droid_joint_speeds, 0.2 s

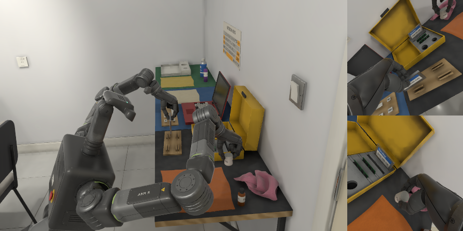R joints 139 36 -85 92 -101 87 -124, 654 -141 84, 1 0 -100, 100 1 1, 26, tips 15 24 124, 24 65 125, 6 66 125, -9 40 58, -21 40 53. L joints 147 59 -83 108 98 -85 32, 546 228 120, 0 -1 -100, -94 35 0, 2, tips 15 -39 125, 23 -57 126, 6 -56 126, -10 -42 57, -22 -41 51. Torso joints 38. Base. Camera 140 -999 713, 30 86 -41, 94 -35 -5

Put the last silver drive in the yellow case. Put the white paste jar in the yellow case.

[0.12, 0.32, 0.22, 0.50, 0.28, 0.10, -0.18, 0.89, 0.000, 0.000, 0.000, 0.000, 0.000, 0.000, 0.000, 0.000, 0.000, -0.005, 0.004, -0.001, -0.002, 0.005, -0.004, -0.11, -0.60, -0.01, -0.47, -0.15, 0.10, 0.15, 1.00, 0.000, 0.000, 0.000, 0.001, 0.007, -0.003, 0.000, 0.000, 0.000, 0.000, 0.000, 0.000, 0.000, 0.000, 0.000, -0.001, 0.000, 0.000, 0.00]
